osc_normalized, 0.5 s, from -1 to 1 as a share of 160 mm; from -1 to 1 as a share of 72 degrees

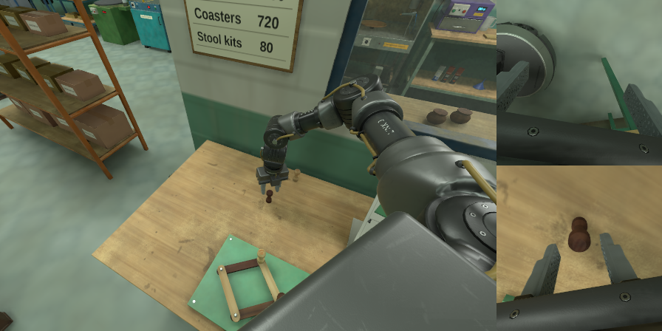R 514 -389 81, 0 1 -100, -32 -95 -1, 47. L 331 450 163, 0 0 -100, 99 13 0, 110. Base. Camera 118 -42 765, 59 -36 -72, -52 -85 0

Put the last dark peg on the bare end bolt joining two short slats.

[0.002, 0.001, -0.123, 0.000, 0.000, 0.000, 0.14, 0.000, 0.000, 0.000, 0.000, 0.000, 0.000, -1.00, 0.000, 0.000, 0.000]
